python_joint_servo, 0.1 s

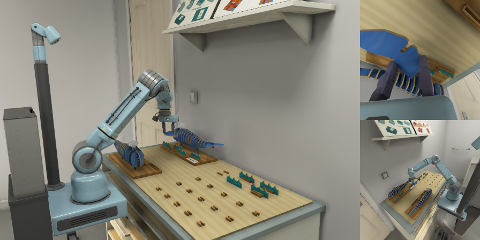R joints 11 43 60 92 -62 81 -9, 536 230 994, -1 0 -100, -69 73 0, 40. Torso joints 483. Base. Camera -175 -1197 1362, 48 85 -19, 87 -50 -2
arm.servo_j([0.183, 0.743, 1.039, 1.613, -1.078, 1.414, -0.155])
arm.gripper.move(0.040)
torso.move(0.483)
base.move(0.000, 0.000, 0.000)

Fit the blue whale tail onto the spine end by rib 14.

arm.servo_j([0.106, 0.751, 1.085, 1.629, -1.110, 1.433, -0.277])
arm.gripper.move(0.032)
torso.move(0.482)
